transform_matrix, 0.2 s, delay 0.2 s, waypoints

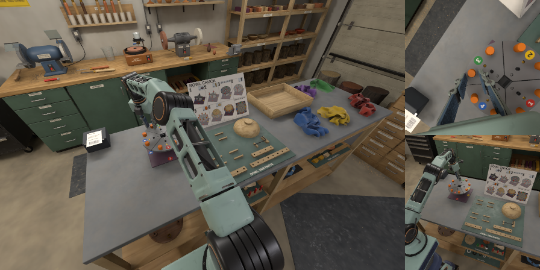R 754 59 138, 14 -10 -98, -59 -81 0, 34. Base. Camera -5 99 716, 66 -31 -68, -43 -90 0
matrix: 0.793 -0.592 0.143 0.754 -0.583 -0.806 -0.101 0.059 0.175 -0.003 -0.985 0.138; gripper: 0.034
base: 0.000 0.000 0.000

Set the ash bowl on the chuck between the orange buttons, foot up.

matrix: 0.794 -0.591 0.144 0.754 -0.583 -0.806 -0.099 0.059 0.174 -0.006 -0.985 0.149
